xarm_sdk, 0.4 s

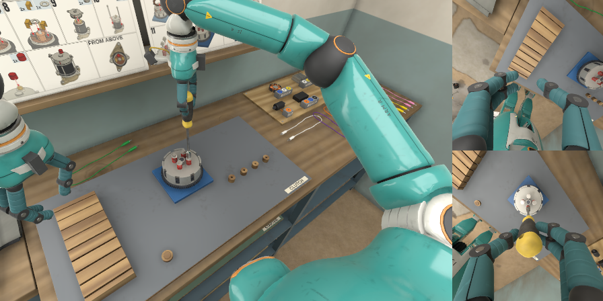R 562 -116 321, -1 -2 -100, 77 -64 0, 23, tips 0 -21 145, 12 21 146, -12 19 147. L 479 209 292, 0 0 -100, 50 -87 0, 30, tips 0 24 145, 12 -23 147, -12 -23 147. Base. Camera 130 133 692, 50 -47 -73, -60 -79 9
right.set_servo_cartesian([561.7, -115.6, 320.7, 180.0, 1.3, 50.0])
right.set_gripper_position(158)
right.move_thumb(0.0, -20.9, 145.3)
right.move_index(11.5, 20.6, 146.2)
right.move_middle(-11.5, 18.6, 146.6)
left.set_servo_cartesian([478.6, 208.6, 292.3, -179.9, 0.2, 29.7])
left.set_gripper_position(199)
left.move_thumb(0.0, 23.8, 145.2)
left.move_index(11.5, -22.8, 146.6)
left.move_middle(-11.5, -23.0, 146.8)
base.move(0.0, 0.0, 0.0)

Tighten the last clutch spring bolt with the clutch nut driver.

right.set_servo_cartesian([561.8, -115.6, 316.1, 180.0, 1.2, 40.0])
right.set_gripper_position(55)
right.move_thumb(0.0, -7.9, 141.1)
right.move_index(11.5, 10.6, 143.2)
right.move_middle(-11.5, 8.0, 142.8)
left.set_servo_cartesian([478.5, 208.8, 292.2, -179.9, 0.2, 29.7])
left.move_thumb(0.0, 23.9, 145.2)
left.move_index(11.5, -22.2, 146.5)
